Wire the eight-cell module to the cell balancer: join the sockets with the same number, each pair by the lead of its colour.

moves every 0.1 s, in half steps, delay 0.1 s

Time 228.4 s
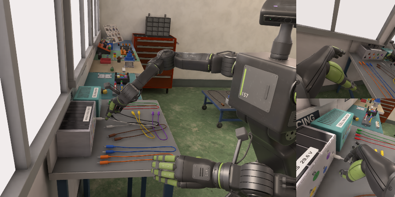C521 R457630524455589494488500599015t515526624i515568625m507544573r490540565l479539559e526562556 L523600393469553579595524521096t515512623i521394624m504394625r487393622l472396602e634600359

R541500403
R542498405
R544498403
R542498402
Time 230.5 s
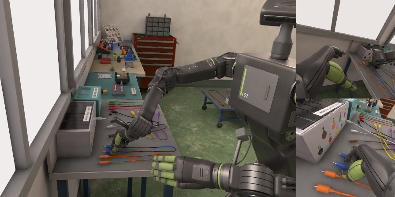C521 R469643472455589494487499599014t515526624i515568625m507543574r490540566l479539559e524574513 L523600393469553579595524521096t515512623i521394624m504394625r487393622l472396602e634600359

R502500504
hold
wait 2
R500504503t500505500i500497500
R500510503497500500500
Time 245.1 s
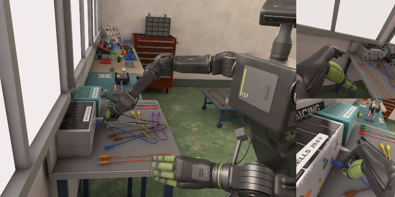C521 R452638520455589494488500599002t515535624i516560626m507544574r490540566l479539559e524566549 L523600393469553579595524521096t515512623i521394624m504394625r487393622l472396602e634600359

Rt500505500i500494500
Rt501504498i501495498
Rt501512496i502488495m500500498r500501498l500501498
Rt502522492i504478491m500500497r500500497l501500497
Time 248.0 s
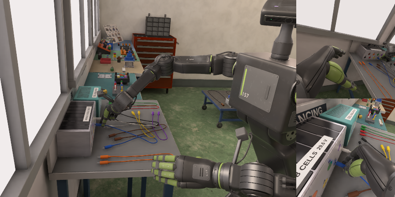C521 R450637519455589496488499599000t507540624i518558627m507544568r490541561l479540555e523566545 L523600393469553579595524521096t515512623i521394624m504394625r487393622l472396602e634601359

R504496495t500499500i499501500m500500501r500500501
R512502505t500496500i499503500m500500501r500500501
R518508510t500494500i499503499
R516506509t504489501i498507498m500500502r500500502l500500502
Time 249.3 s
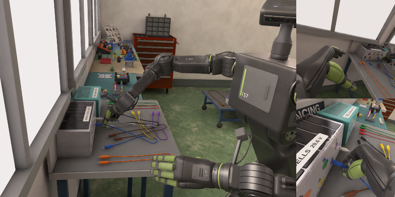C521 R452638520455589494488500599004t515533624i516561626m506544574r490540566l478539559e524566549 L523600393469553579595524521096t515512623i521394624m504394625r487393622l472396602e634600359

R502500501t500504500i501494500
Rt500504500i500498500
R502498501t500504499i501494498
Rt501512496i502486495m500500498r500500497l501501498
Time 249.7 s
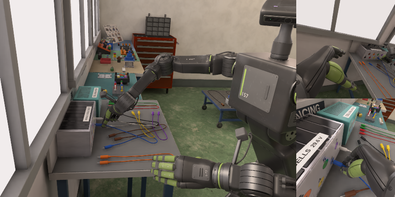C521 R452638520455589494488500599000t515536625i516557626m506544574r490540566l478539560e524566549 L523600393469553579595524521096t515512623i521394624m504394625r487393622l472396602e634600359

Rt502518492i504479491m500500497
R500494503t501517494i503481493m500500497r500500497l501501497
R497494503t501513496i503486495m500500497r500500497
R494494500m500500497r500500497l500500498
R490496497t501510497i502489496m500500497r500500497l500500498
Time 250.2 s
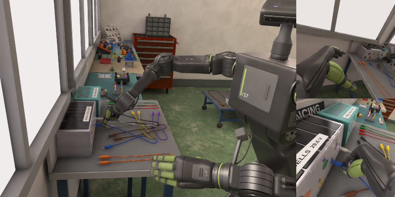C521 R452638520455589494488500599000t515538624i516554626m506544571r490540563l479540556e524566549 L523600393469553579595524521096t515512623i521394624m504394625r487393622l472396602e634600359

R487494494t501508498i501491497m500500497l500500498
R485494493r499501499l500501499
R484494491m500500501
R481494492r500501501l500500501
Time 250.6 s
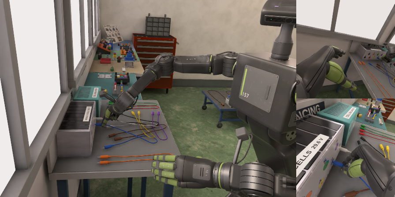C521 R452638520456589495488500599000t513538624i516556626m506544567r490540560l479540554e524566548 L523600393469553579595524521096t515512623i521394624m504394625r487393622l472396602e634601359

R479494490m500500502r500500502
R479496490l501499502
Rt508509498i502487496m500500501
Rt510510497i502485495
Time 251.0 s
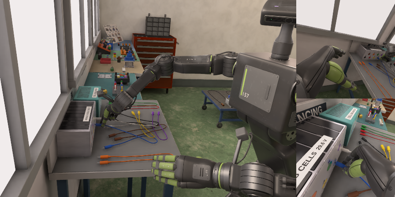C521 R450637520456589495488500599000t507538624i516558627m506544569r490541562l479540555e523567546 L523600393469553579595524521096t515512623i521394624m504394625r487393622l472396602e634601359

hold
Rt511512497i503482494m500500499r500501499l500500499
R495500496t506506499i502491498r500500499
R501498496t500500501i500501500m500500501r500499500l500500501
R508502499t500498500i500502500m500500501r500500501l500500501
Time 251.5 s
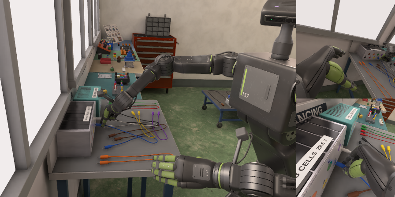C521 R450637519455589495488500599000t507538624i516558627m506544569r490541561l479540555e523567546 L523600393469553579595524521096t515512623i521394624m504394625r487393622l472396602e634601359

R515506505t500496500i499504499
R519506508t502490500i499508499m500500501r500500501
Rt505493500i499506498m500500502r500500502l500500502
Rt506496501i500503499m500500502
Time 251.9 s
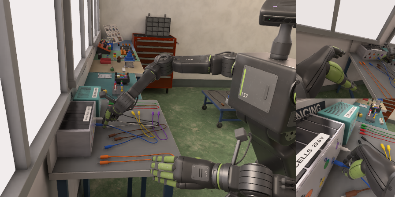C521 R452639520455589494487500599008t508531624i515564626m506544570r490541563l478540557e524566548 L522600393469553579595524521096t515512623i521394624m504394625r487393622l472396602e634600359

Rt505500500i500499499m500500502r500500502
Ri500498500m500500502r500500502l501500501
Rt502507500i500495500m500500502l501499501
R501498498t501505500
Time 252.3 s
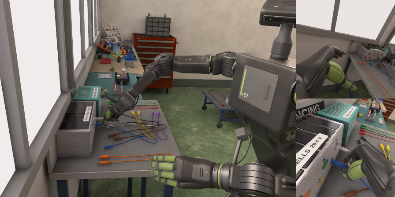C521 R452638520455589494488500599009t514530624i515565625m506544573r490540565l479540559e524566549 L523600393469553579595524521096t515512623i521394624m504394625r487393622l472396602e634600359

Rt501504500i500495500m500500501
Rt500504500i500495500
Rt500504500i500495500
Rt500504500i500495500
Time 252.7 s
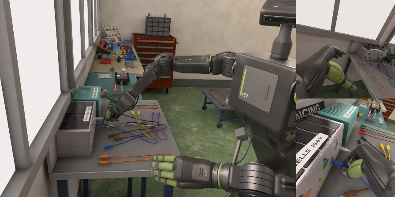C521 R452638520455589494488500599000t515536624i516558626m506544574r490540566l479539559e524566549 L523600393469553579595524521096t515512623i521394624m504394625r487393622l472396602e634600359

Rt501500500i501494500
Rt501505498i501494498
Rt502515495i503486494m500500497r500500498l500501498
R499498502t503524490i504479489r500500497l501500497
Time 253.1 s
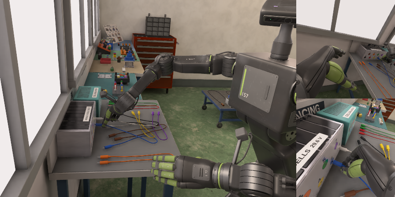C521 R452638520455589494488500599000t515537624i516555626m506544574r490540566l479539559e524566549 L523600393469553579595524521096t515512623i521394624m504394625r487393622l472396602e634600359

R499496502t503527489i505475488m500500497l501500497
Rt503528487i504473486m500500497r500500497l501500497
Ri505473486m500500497r500500497
Rm500500497l500500498
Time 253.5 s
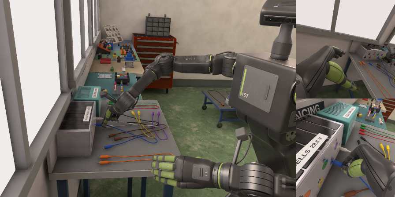C521 R452638520455589494488500599000t515540624i517555625m506544570r490540562l479539556e524566549 L523600393469553579595524521096t515512623i521394624m504394625r487393622l472396602e634600359

Rm500500497r500500497l500500498
R500500500t503521492i504479491m500500497l500500498
R503502500t502516494i503484493m500500497r500501497l500501498
R503504500t502512496i502488495m500500497
Rt502510497i502490496l500501499
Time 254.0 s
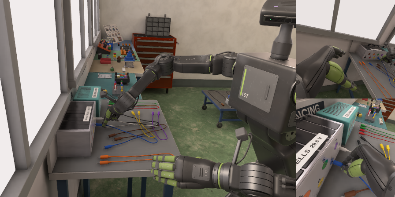C521 R452638520455589494488500599000t515540624i516555625m506544566r491540558l479540553e524566549 L523600393469553579595524521096t515512623i521394624m504394625r487393622l472396602e634600359

Rt501508497i501491497m500501498r499501499l500501499
Rt501507498i501492498m500501499
Rt500506498i501493498m500500501r499501500l500501500
Rt500505499i501494498m500500502r500501501l500500501
R502500501t500501500i500498499m500498504r500499502l501498502
Rt500496500i500503500m500499507r500500505l500499504
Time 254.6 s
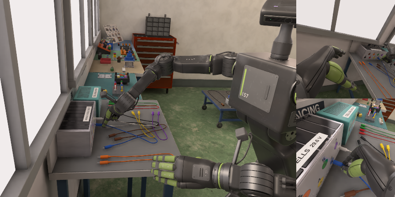C521 R452639520455589494488500599000t515539624i516556626m507545564r490542557l478541552e524567549 L523600393469553579595524521096t515512623i521394624m504394625r487393622l472396602e634600359

R501500498t500495500i499504500m500500505r500499504l501498507
R501500498500502500500t500495500i499504500m500500503
R502498501m500500502r500500502
Ri500501500m500500502r500500502
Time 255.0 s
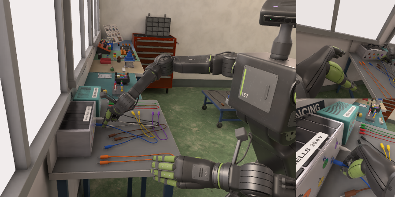C521 R452639520455589494488500599003t515534625i516560626m507544570r490541562l479539558e524567548 L522600393469553579595524521096t515512623i521394624m504394625r487393622l472396602e634600359

Rm500500502r500500502
Rm500500502r500500502
R503496503r500500502
hold
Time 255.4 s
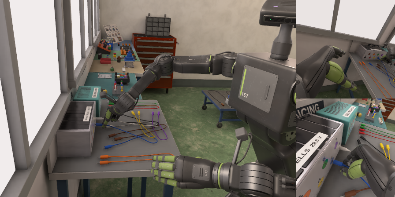C521 R452639520455589495488500599004t515533625i516561626m507543573r490541565l479539560e524567548 L523600393469553579595524521096t515512623i521394624m504394625r487393622l472396602e634600359

Rr500499501
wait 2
Rt500506500i500494500
R500496503
Rt500506500i501493500
Rt501502499i501494499
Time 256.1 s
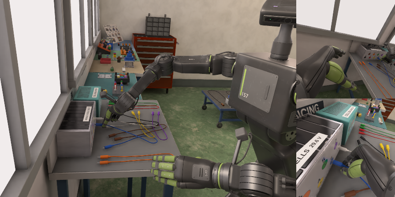C521 R452639520455589495488500599000t515536625i516557626m507543574r490540566l479539560e524567549 L523600393469553579595524521096t515512623i521394624m504394625r487393622l472396602e634600359

Rt502510497i502489496m500500499r500500499l500501499
Rt503519492i504481491m500500497r500500497l500500498
R500498500t503528488i505474487l501500497
Rt503528488i503472486m500500497r500500497l501500497
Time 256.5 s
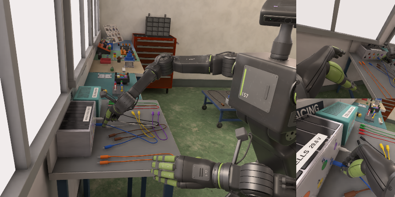C521 R452639521455589495489500599000t515537624i518554626m507544572r490540565l479539559e524567549 L523600393469553579595524521096t515512623i521394624m504394625r487393622l472396602e634600359

Rt503528487i501472485m500500497r500500497
R497496497500498500500m500500497r500500497l501500497
R495494496m500500497r500500497l500500498
R493492496m500500497r500500497l500500498
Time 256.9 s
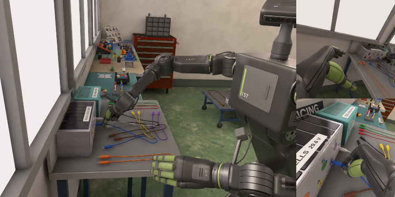C521 R452639521455589495489500599000t513540624i517554626m507544568r490540561l479539555e524567549 L523600393469553579595524521096t515512623i521394624m504394625r487393622l472396602e634600359

R490494494
R488494492m500500497r500501498l500501498
R485496490
R482496490
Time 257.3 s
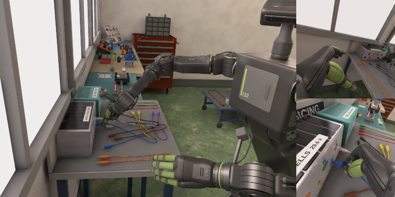C521 R452638521455589495489500599000t512540623i516554626m507544565r490540558l479539553e524567548 L523600393469553579595524521096t515512623i521394624m504394625r487393622l472396602e634601359

Rt506526488m500501498r500501499l500501499
hold
hold
R486496488r499501499l500501499
R485496487
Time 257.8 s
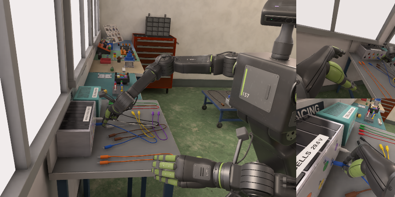C521 R452638521456590496489499599000t512541623i516555626m507545563r490541557l478541551e524567547 L523600393469553579595524521096t515512623i521394624m504394625r487393622l472396602e634601359

R485496484
R485496484
hold
hold
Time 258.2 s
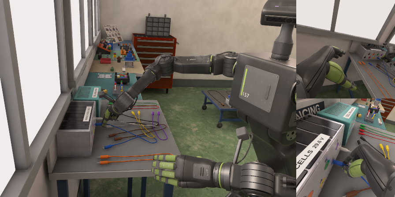C521 R451638519456589495489500599000t513541623i516556626m507545562r490542556l478542551e523567546 L523600393469553579595524521096t515512623i521394624m504394625r487393622l472396602e634601359

hold
hold
R497496497t505522490i505473487m500500501r500501500l500500501
R506494502t503508496i502487494m500500504r500500503l500500503
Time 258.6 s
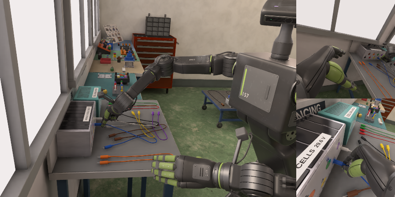C521 R451638519456590495489500599000t513542623i516556626m507545563r490542556l478542551e523567546 L523600393469553579595524521096t515512623i521394624m504394625r487393622l472396602e634601359

R510478503499504502500t502491501i500505499m499499510r500498508l500499505
R515462505499510502500t501486501i499511499m499500507r500498506l501498504
R518450518499522502500t501485501i499512500m500500503l501499503
R520458538500532500500t500491501i499509501m500500502r500500502l500500502
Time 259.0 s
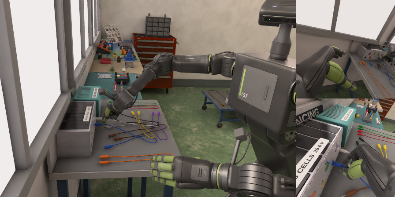C521 R452634520454589497494501600006t515532624i516562625m506544571r490540563l478540555e523565548 L522600393469553579595524521096t515512623i521394624m504394625r487393622l472396602e634600359

R515476550501536498500t500497500i500503500m500500502r500500502l500500502
R509492557501536498500t500501500r500500502
R506500561500538500500i500499500m500500502r500500502l500500501
R507500559500538500500l501500501
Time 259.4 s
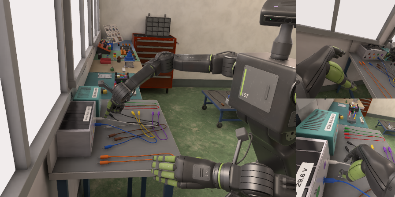C521 R455630532456589509521500598014t515526624i516567625m506544573r490540565l478540558e524564550 L523600393469553579595524521096t515512623i521394624m504394625r487393622l472396602e634600359

R509498560500538500500
R509498560500536500500
R509498560500536500500l500499501
R507498559502538501500
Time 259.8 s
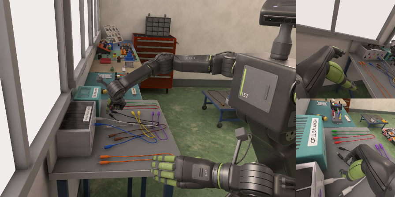C521 R457630545460589521547500588014t515527624i515567626m506544574r490540566l479540558e524565550 L523600393469553579595524521096t515512623i521394624m504394625r487393622l472396602e634600359

R507506556500536500500
R507518553501534498500
R503536539501526498500
R502548523502514501500
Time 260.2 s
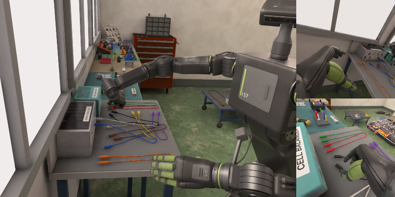C521 R458633557467589531568500573014t515527624i515567626m506544574r490540566l478539559e524568548 L523600393469553579595524521096t515512623i521394624m504394625r487393622l472396602e634600359

R502548510502506501500
R502536504500504500500
R502518501
hold
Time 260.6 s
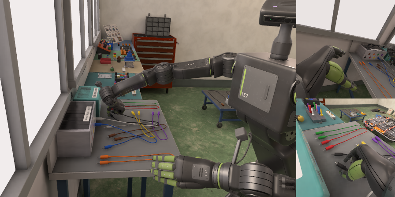C521 R457642559469589533572499569014t515527624i515567626m506544574r490540566l478539559e523575540 L522600393469553579595524521096t515512623i521394624m504394625r487393622l472396602e634600359

hold
R503498503
hold
hold
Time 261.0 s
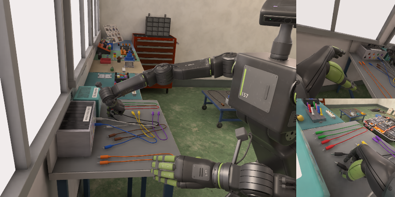C521 R457643560469589533572500569014t515527624i515567626m506544574r490540566l478539559e523576539 L523600393469553579595524521096t515512623i521394624m504394625r487393622l472396602e634600359

hold
hold
R504496498
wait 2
R503498500
hold
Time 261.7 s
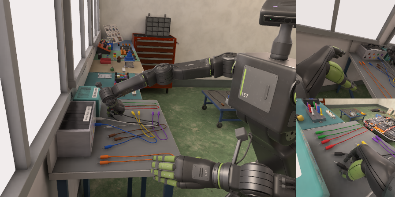C521 R457643559469589533572500569014t515527624i515567626m506544574r490540566l478539559e524576539 L523600393469553579595524521096t515512623i521394624m504394625r487393622l472396602e634600359

hold
R503504500499500502500t500505500i500495500
R503510500
R504508501t500505500i500494500
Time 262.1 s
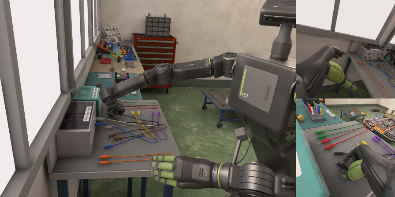C521 R457643559469589532572500569012t515528624i515566626m506544574r490540566l478539559e524576539 L523600393469553579595524521096t515512623i521394624m504394625r487393622l472396602e634600359

Rt500504500i501494500
R504502501t499505500i500494500
Ri501494500
Rt499506500i500495500
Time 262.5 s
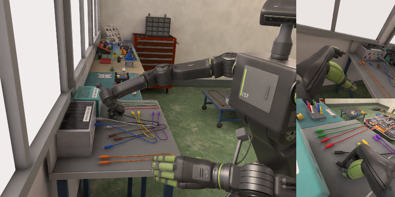C521 R457644559468589532572501569005t516532625i516559626m506544574r490540566l478539559e524577538 L523600393469553579595524521096t515512623i521394624m504394625r487393622l472396602e634600359

R505500504t499505498i501495498
Rt500512496i502488496m500500498r500500498l501500499
R503498503500498500500t500519493i503483493m500500497r500500497l501500497
R506480500502496501500t501521492i503482492m500500497
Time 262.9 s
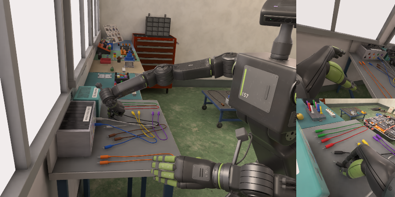C521 R457644559468589532572501569003t516532625i516556626m506544574r490540566l479539559e524577538 L523600393469553579595524521096t515512623i521394624m504394625r487393622l472396602e634600359

R508458497502492501500t501518494i503484494m500500497r500500497l501500497
R510436477500484500500t502512497i502490497m500500497r500500497
R510426451500476500500t502509498i501491497m500500497l501501498
R509446421500470500500t502511497i500488496m500500497r500500497l500500498
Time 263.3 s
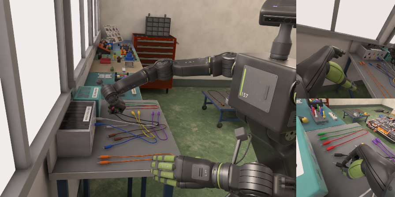C521 R458637557466589530567501574001t515535624i517557626m506544570r490540562l479539555e524570547 L522600393469553579595524521096t515512623i521394624m504394625r487393622l472396602e634600359

R509476400500468500500t503513496i502486495m500500497l500500498
R507494390501468498500t502511497i502488496m500500497r500501497l500500498
R506498389501468498500t502509497i502491496m500500497l500501498
R506498392500466500500m500500497r500501498
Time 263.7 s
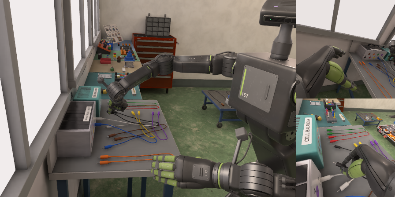C521 R459630537460589522548500588001t516534625i516557626m506544566r490540559l479540553e523566546 L523600393469553579595524521096t515512623i521394624m504394625r487393622l472396602e634600359

R507498393497466500500t502510497i501491497m500501498r500501499l500501499
R507498393498466499500l500501499
R506498392500468500500
R506498392500468500500r499501499
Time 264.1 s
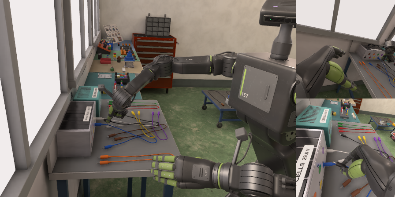C521 R460630513456589511525500597002t516534624i516557626m506545563r490541557l478541551e521565536 L523600393469553579595524521096t515512623i521394624m504394625r487393622l472396602e634600359

R506498392499466502500
R504498393499466502500
R505500396500468500500
R501508409500472500500
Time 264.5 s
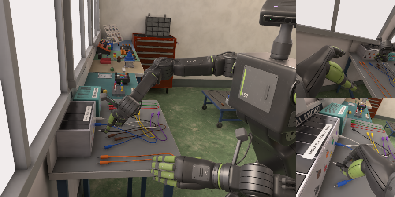C521 R461630488454589500500500600002t515535624i516557626m506545563r490542556l478541551e521566523 L523600393469553579595524521096t515512623i521394624m504394625r487393622l472396602e634600359

R499520428499476502500
R494528461499486502500
R492530488500494500500
R495520503498498499500
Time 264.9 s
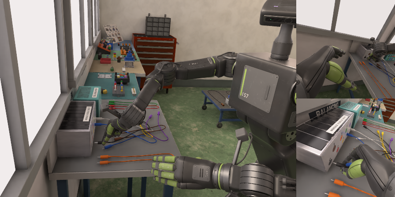C521 R460634472454589493483500599002t515535624i516557626m506545563r490542556l478541551e523568512 L523600392469553579595524521096t515512623i521394624m504394625r487393622l472396602e634600359

Rt504509498r500501500
hold
hold
hold
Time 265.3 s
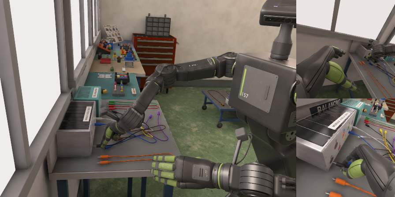C521 R459637472455589492482500598002t516535625i516557626m506545563r490543556l478541551e523570512 L523600393469553579595524521096t515512623i521394624m504394625r487393622l472396602e634600359

hold
R502498504
R500500506
hold
